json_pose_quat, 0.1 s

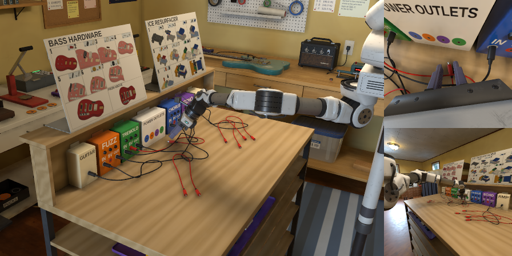R 937 151 894, 57 24 -79, 40 -92 0, 26. Base. Camera 113 1501 1600, 44 -81 -39, -87 -49 3
{"arm": {"position": [0.937, 0.151, 0.894], "rotation": [0.063, -0.926, -0.192, -0.319], "gripper": 0.026}, "base": [0.000, 0.000, 0.000]}

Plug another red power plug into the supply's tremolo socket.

{"arm": {"position": [0.936, 0.151, 0.880]}}
